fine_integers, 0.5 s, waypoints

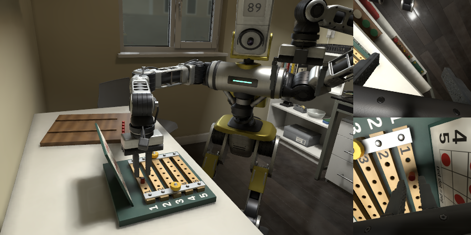R 577 -162 72, 0 0 -100, 76 -65 0, 22. L 317 192 321, 0 0 -100, 0 100 0, 110. Base. Camera 1116 202 486, -84 -41 -35, -45 89 4
57675,-16168,7174,28527,13104,-15,2241,31691,19194,32133,17,-31415,29,11000,0,0,0

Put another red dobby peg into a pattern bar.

43792,-30812,7997,29251,11537,33,2241,31677,19148,32142,16,-31417,19,11000,-3,0,-3
